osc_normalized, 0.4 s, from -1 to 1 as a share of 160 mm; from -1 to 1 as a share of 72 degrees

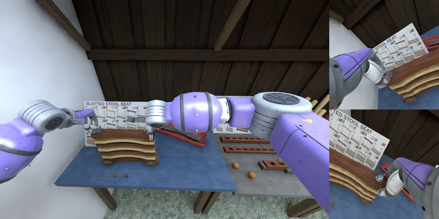R 477 78 1064, 0 14 -99, 100 0 0, 23, tips 15 19 124, 15 70 125, 6 45 63, -10 43 56. L 466 338 1104, 19 2 -98, -97 -14 -19, 12, tips 15 -28 125, 15 -67 126, 6 -44 74, -10 -40 66. Base. Head 2 33. Camera 99 3 1450, 84 3 -55, 4 -100 0

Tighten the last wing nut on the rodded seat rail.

[0.000, 0.000, 0.000, 0.000, 0.000, 0.000, 0.82, 0.000, 0.000, 0.000, 0.000, 0.000, 0.000, 0.000, 0.000, 0.000, 0.000, 0.000, 0.000, 0.048, -0.008, 0.018, -0.032, 0.104, 0.223, 1.00, 0.003, -0.057, -0.018, 0.010, 0.072, -0.019, 0.001, 0.000, -0.019, 0.000, -0.004, -0.019, 0.000, 0.000, 0.000, 0.000, 0.000]
